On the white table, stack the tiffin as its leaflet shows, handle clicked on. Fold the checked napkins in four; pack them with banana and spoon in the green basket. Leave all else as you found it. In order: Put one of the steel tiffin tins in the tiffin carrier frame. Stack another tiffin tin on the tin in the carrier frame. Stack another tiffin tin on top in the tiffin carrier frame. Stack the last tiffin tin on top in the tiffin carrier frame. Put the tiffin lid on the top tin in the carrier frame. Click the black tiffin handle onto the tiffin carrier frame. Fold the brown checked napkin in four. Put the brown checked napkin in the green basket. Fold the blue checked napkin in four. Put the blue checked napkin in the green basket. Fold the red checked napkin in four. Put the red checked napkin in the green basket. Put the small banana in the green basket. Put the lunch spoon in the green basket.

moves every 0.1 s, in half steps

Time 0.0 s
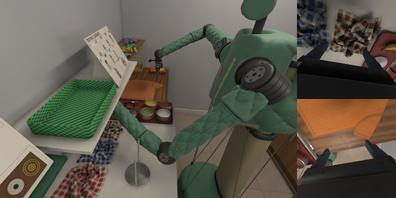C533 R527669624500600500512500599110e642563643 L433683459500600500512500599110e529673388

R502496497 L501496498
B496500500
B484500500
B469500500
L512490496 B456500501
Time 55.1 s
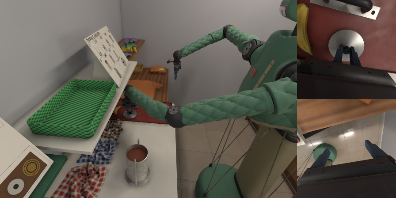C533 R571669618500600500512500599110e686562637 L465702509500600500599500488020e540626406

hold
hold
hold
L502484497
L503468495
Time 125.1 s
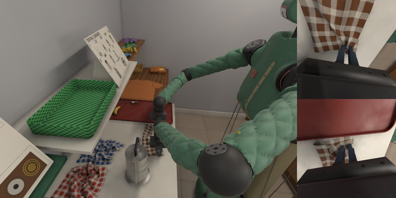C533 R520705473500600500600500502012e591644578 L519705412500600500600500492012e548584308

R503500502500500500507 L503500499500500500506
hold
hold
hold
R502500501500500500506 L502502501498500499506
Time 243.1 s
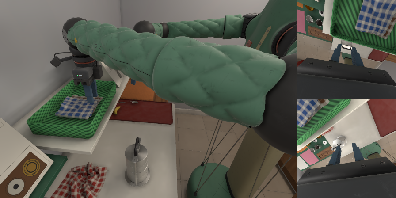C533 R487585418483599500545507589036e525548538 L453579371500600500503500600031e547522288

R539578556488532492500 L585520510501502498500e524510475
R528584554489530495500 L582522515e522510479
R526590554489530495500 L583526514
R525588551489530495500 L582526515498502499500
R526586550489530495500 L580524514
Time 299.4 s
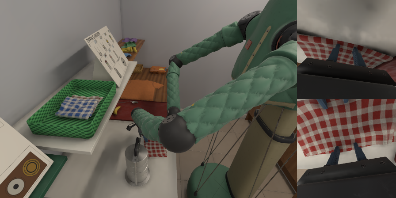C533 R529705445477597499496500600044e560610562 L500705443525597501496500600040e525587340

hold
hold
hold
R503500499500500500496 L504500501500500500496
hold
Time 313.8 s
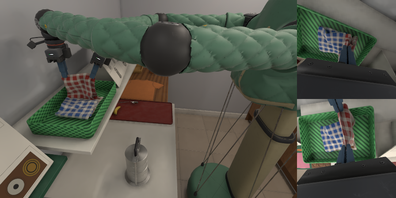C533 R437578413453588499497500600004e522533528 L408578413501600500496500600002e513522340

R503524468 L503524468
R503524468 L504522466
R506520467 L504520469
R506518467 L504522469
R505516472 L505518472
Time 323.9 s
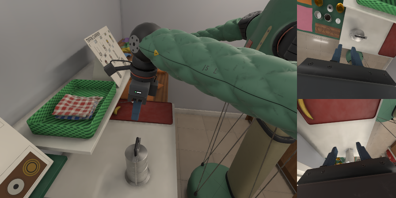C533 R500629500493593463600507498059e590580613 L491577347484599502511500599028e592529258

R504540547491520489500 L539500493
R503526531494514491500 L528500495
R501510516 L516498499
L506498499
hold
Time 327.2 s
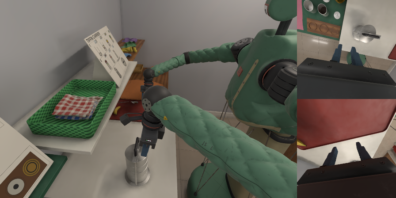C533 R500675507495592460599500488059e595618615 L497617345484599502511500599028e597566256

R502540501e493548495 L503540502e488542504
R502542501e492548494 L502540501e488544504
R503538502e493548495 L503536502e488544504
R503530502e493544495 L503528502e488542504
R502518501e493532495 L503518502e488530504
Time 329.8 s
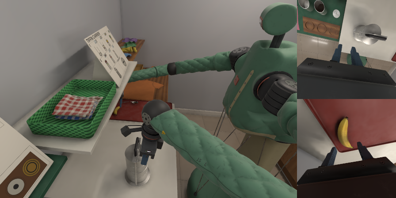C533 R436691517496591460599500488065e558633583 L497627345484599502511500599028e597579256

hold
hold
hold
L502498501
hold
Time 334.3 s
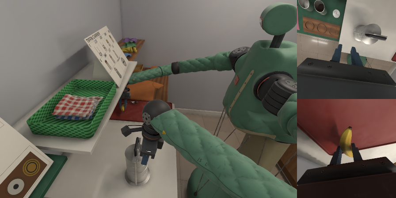C533 R453692514495592461599500487030e567635593 L497627345484599502511500599028e597580256

R606490484
R608490485498498499500
R605490485
R607488486
R606484484
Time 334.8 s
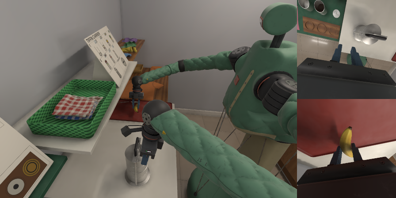C533 R480690510495592460599500488030e583635606 L497627345484599502511500599028e597580256

R602478483
R590470479
R574464481e522486520
R553464483e511486512
R531474490e501494503
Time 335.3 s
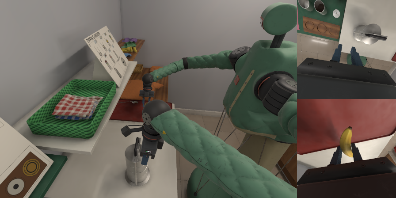C533 R499683505495592460599500488030e593631614 L497627345484599502511500599028e597580256

R515484493e496498499
R506494499
hold
hold
R503486495500502500500 L503496502
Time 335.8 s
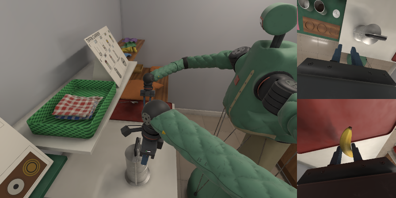C533 R500682505495592460599500488030e593630615 L497627345484599502511500599028e597580256

R504472488500506500500
R504452476499508502500
R504436466499512502500
R506420456500514500500
R507410451500516500500
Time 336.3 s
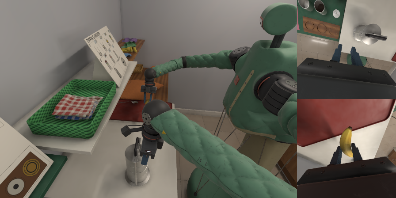C533 R501667496491592461598500478030e589628613 L497627345484599502511500599028e597580256

R507408451500516500500
R505406450500516500500
R506406449498516499500
R506406449498518499500
R503408446500518500500
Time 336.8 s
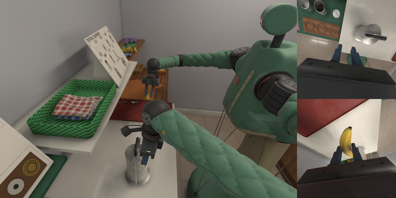C533 R501644483486591462593500463030e578622608 L497627345484599502511500599028e597580256

R500412444500516500500e437470461
R499412438499518502500
R497414437499520502500
R494420435500524500500
R490424434500526500500
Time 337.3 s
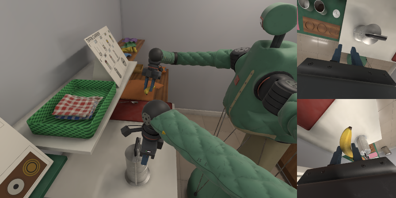C533 R500622466479592466585500447030e561614596 L497627345484599502511500599028e597579256

R487426428500528500500
R485428427500528500500
R486430425499526502500
R484430425499526502500
R482432427500526500500
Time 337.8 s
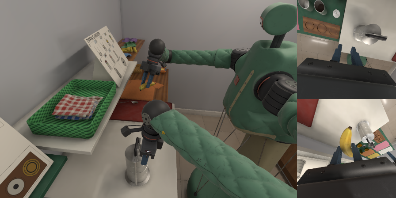C533 R495605446471591472569500428030e543603577 L497627345484599502511500599028e597579256

R481434426500528500500
R476438425499528502500
R471440422499528502500
R464448422500528500500
R460454421500528500500
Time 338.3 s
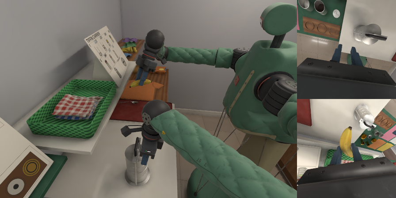C533 R487590426465592480549500413030e530590553 L497627345484599502511500599028e597579256

R454460422499526502500
R449464423501524503500
R441472423499524502500
R437478422499524502500
R434486427499524502500
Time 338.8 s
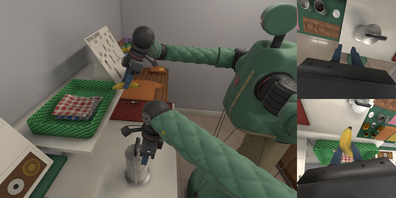C533 R472584405461592489528500404030e523579528 L497627345484599502511500599028e597579256

R434488430499524502500
R434490430499524502500
R432490429501524503500
R432490429501522503500
R432490429499522502500
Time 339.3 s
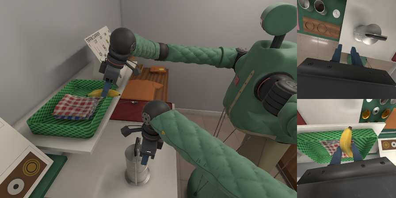C533 R454582386460592497507500400030e521572502 L497627345484599502511500599028e597579256

R429494431499522502500
R430500439499522502500
R430510449499518502500
R435520460499514502500
R438530474501510503500
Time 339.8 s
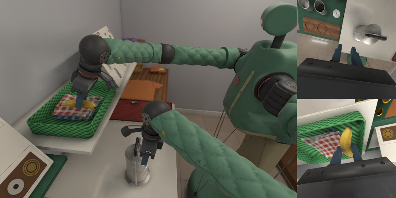C533 R436585371460592504491500400030e525566475 L497627345484599502511500599028e596579256

R444532483501506503500
R457528492499504502500
R471518497
R487508501
hold
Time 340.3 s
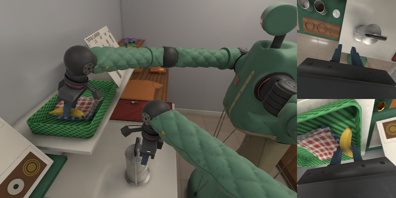C533 R427591368460592505488500401030e528566463 L497627345484599502511500599028e596579256

hold
hold
R502508504
R502522501
R501536503
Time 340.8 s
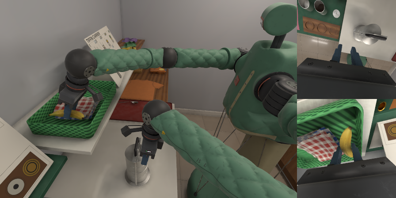C533 R427594368460591505488500401030e528568463 L497627345484599502511500599028e596579256

R502542504
R501544506
R502538504
R504530501
R506522502
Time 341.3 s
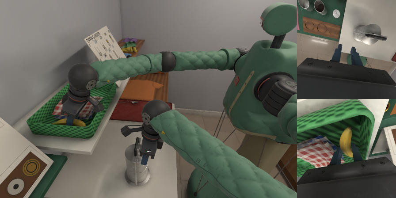C533 R426605368460591505488500401030e527574465 L497627345484599502511500599028e596579256

R506514502
R503512502
hold
hold
R505496503
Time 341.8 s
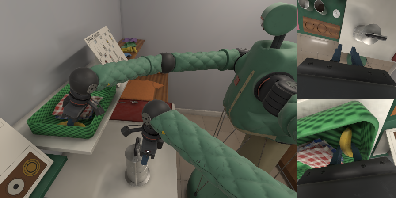C533 R426607368460591505488500401030e526576465 L497627345484599502511500599028e596579256

hold
R505496503500500500511
hold
hold
hold
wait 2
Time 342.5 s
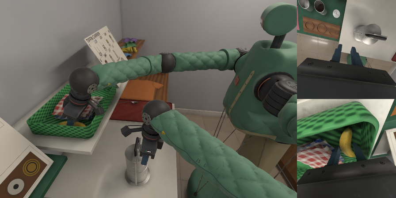C533 R426607368460591505488500401041e526576465 L497627345484599502511500599028e596579256

R505484503
R506468502
R508446503e516480460
R512428504e515474454
R520422509e512468469
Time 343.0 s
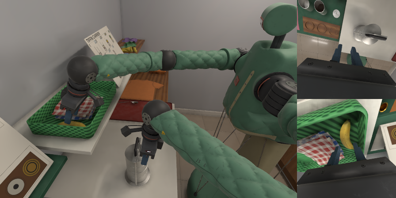C533 R427596368460591505488500401041e527572465 L497627345484599502511500599028e596579256

R531424514
R554440530
R577462544
R589478554
R595484556
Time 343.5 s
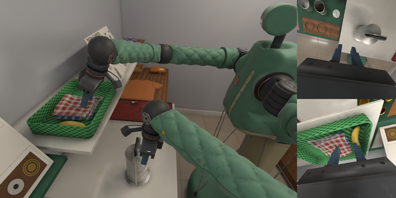C533 R444585378459591505488500401041e523568482 L497627345484599502511500599028e596579256

R596486554501500496500e493494578
R596486552e498476574
R597488557502498497500e501462579
R594496565e501474579
R584500572e506466582
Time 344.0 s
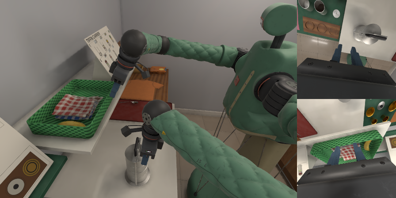C533 R467583392460591505489501401041e522562506 L497627345484599502511500599028e597579256

R577510578499500497500e508478583
R571518583e508502583
R563526585501498496500e507524581
R555534589501498496500
R547540591
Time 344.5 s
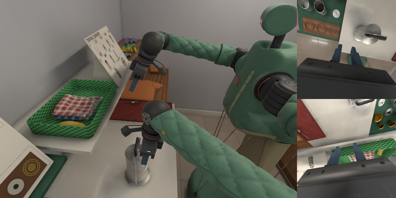C533 R483590413461592504490501400041e525561531 L497627345484599502511500599028e597580256

R540544593499500497500
R533546593499498497500
R530548594
R530548594499498497500
R530548594
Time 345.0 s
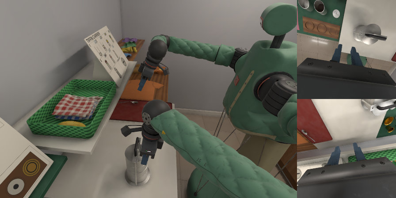C533 R490602437462593503492500400041e531570556 L497627345484599502511500599028e597580256

R529546591501500496500
R530548594
R530548594501498498500
R531546592
R531546592499498497500e553528581
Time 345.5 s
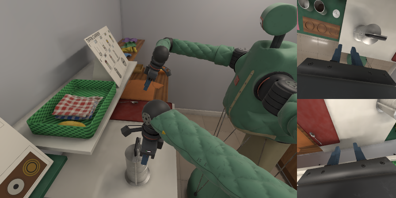C533 R497615461464593503493501400041e543580579 L497627345484599502511500599028e597580256

R528546593e556528580
R527548591
R525552590501498498500
R521552590
R517556592
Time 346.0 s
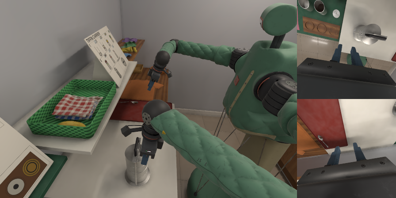C533 R503629484465594503494501400041e559587600 L497627345484599502511500599028e597580256

R513558590499498497500
R510560587e571548556
R506564587e570544551
R502566584499500497500e567534547
R496566583499498497500e564524542
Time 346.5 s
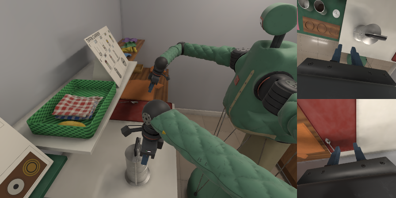C533 R504645506467595502495500400041e579597615 L497627345484599502511500599028e597580256

R494566579499498497500
R491572579
R488572577499500497500
R487572579499498497500
R485570577499498497500
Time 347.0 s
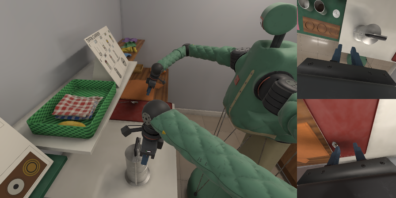C533 R500664526470595501497500400041e594602623 L497627345484599502511500599028e597579256

R486572576e533516513
R485572575499500497500e526512511
R479568573499498497500e517510507
R464568570e504520498
R448560561501498498497e484522489
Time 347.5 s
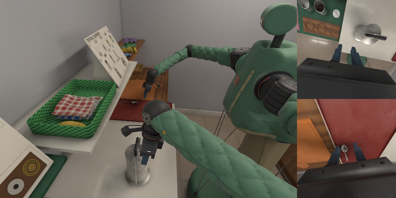C533 R494681542472596500498500400041e601605626 L497627345484599502511500599028e597580256

R429550546e462522478
R412538532e444522468
R401526519e431522459
R400518511499500502497e429522455
R408512507e430520454
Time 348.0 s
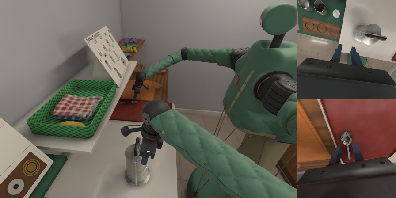C533 R469692551473596500499500400035e590610619 L497627345484599502511500599028e597580256

R419508505e436518456
R442506503e447512464
R459502503e462512471
R481498504e476508481
hold
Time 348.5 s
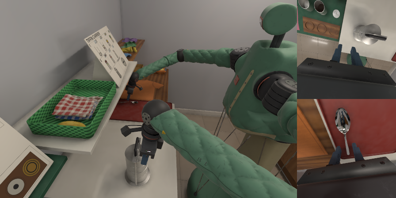C533 R457694551473596500499500400035e580612613 L497627345484599502511500599028e597579256

hold
hold
R503504499500504500497
R501512498500508500500
R504520498500512500500
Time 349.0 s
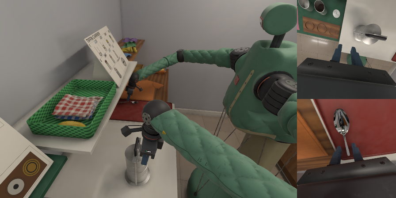C533 R457696551473596501495500400032e580613612 L497627345484599502511500599028e597580256

R504524498502514501497
R506524499500510500500
R502522501500506500497
R503518502
R503516499500500500497
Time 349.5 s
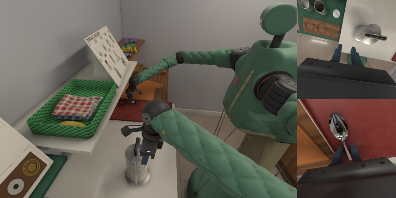C533 R458702550473596503488500401023e579616611 L497627345484599502511500599028e597580256

R502508501
hold
hold
hold
R503498502500500500492
hold
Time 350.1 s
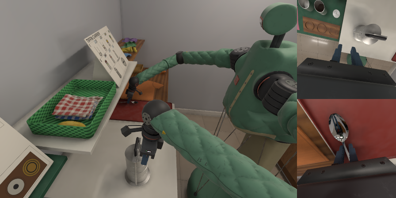C533 R458703550473596503489500401015e579616611 L497627345484599502511500599028e597580256

R502498501500500500493
R502496501
R502496501499500502497
hold
hold
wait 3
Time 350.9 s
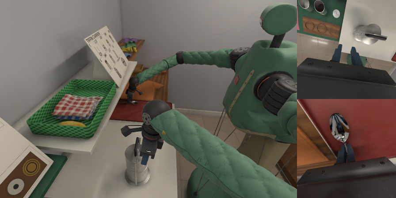C533 R458703550472596503489500401006e579617611 L497627345484599502511500599028e597580256

R503484502
R506470502
R516458499
R532454496
R557462491
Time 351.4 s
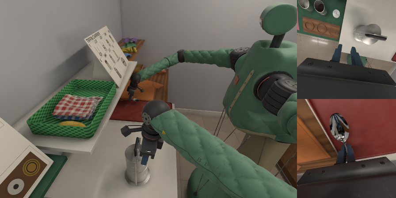C533 R462694550472596503489500401006e581614613 L497627345484599502511500599028e597580256

R582476486e535486527
R600486486
R603486484
R606488484
R607486482
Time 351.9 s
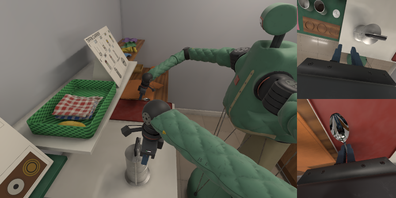C533 R487691545472596503489500401006e595610623 L497627345484599502511500599028e597580256

R604480480e545488524
R598470475e538486519
R584460470e527484514
R565452470
R544458475
